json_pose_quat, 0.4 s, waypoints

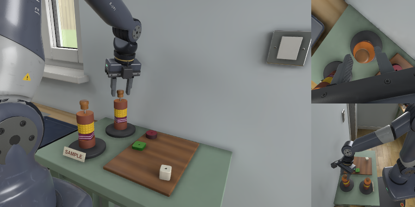R 498 -3 161, 22 21 -95, 70 -71 1, 44. Camera -116 -294 347, 92 24 -32, 26 -96 5
{"arm": {"position": [0.498, -0.003, 0.161], "rotation": [0.054, -0.914, -0.376, -0.140], "gripper": 0.044}}

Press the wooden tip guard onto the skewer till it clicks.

{"arm": {"position": [0.472, -0.029, 0.229], "gripper": 0.080}}
